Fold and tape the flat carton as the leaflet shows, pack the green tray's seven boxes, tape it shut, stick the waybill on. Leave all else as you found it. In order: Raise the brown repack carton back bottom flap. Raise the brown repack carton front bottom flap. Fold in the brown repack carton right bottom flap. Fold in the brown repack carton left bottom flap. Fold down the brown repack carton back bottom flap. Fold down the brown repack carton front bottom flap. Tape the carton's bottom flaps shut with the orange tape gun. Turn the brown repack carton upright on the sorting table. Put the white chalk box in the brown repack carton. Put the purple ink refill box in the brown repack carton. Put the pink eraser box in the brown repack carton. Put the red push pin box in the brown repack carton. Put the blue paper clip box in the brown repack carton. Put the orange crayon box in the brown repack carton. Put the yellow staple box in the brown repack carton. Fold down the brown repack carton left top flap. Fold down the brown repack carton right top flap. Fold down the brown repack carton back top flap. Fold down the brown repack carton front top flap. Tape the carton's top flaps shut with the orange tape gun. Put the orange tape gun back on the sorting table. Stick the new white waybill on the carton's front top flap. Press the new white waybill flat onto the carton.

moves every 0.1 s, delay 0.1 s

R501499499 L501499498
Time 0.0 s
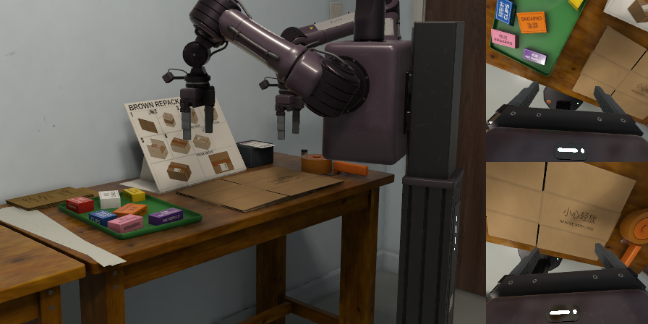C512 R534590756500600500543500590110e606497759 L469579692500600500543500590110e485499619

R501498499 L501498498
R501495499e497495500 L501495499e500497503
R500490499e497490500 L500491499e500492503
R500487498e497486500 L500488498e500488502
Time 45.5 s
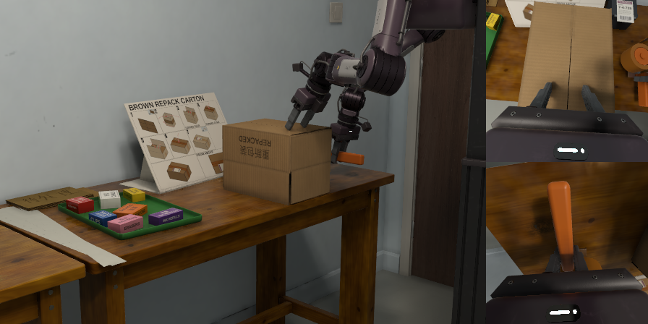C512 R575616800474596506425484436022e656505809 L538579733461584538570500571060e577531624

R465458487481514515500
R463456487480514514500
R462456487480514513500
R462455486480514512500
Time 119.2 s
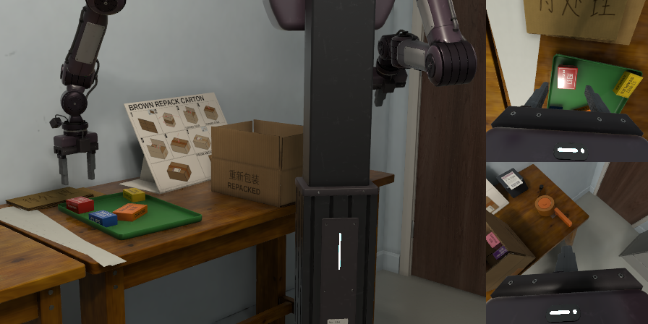C512 R599563737496579562599494513000e613525613 L386610692500600500569500572072e419484653

L501499499
hold
hold
L502499500
L502499501
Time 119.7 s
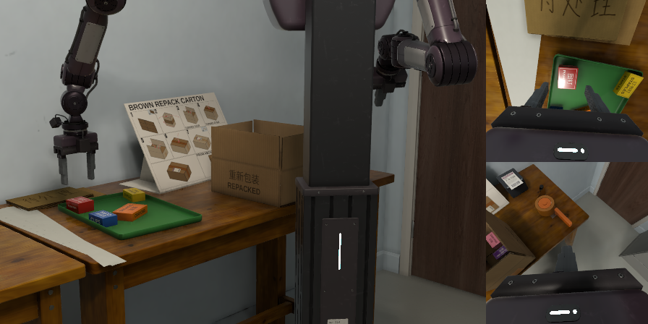C512 R599563737496579562599494513000e613525614 L386610692500600500569500572072e419484653

hold
hold
L501505499500499500500
L502512499
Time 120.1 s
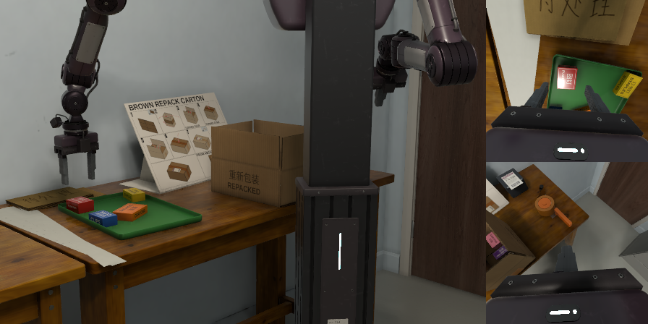C512 R599563737496579562599494513000e613525614 L386610692500600500569500572072e419484653

L502519498500498500500
L501524498
L502524499
L502521500
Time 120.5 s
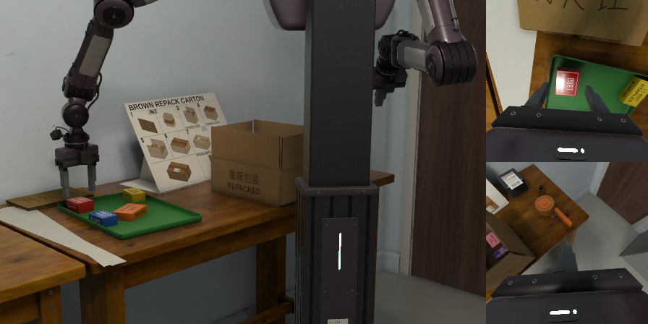C512 R599563737496579562599494513000e613525614 L387620692500600500568500574072e423492656

L501514499
L501508500
L500503499
hold
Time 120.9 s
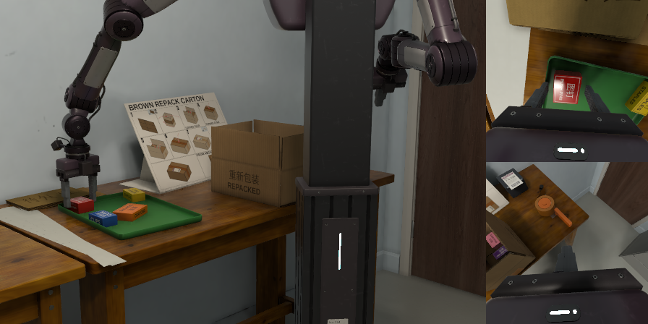C512 R599563737496579562599494513000e613525613 L387626692500600500567500574072e427500661

hold
L501499499500500500460
L501499499500500500460
L502499500500500500460
L501498499500500500460
